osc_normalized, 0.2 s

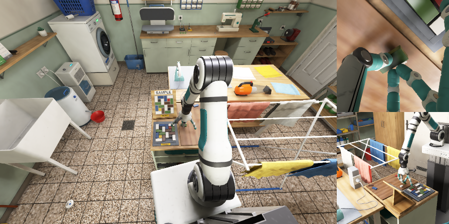R 516 -82 68, 0 -1 -100, 92 -39 0, 11, tips 0 -15 146, 91 -30 144, 7 11 145, -7 11 145, -91 -30 144. Base. Camera 17 168 885, 61 -15 -78, -24 -97 0

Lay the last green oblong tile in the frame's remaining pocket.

[-0.150, 0.299, -0.003, 0.008, -0.003, 0.126, 1.00, 0.000, 0.000, 0.000, 0.000, 0.000, 0.000, 0.000, 0.000, 0.000, 0.000, 0.000, 0.000, 0.000, 0.000, 0.000, 0.000, 0.000, 0.000]
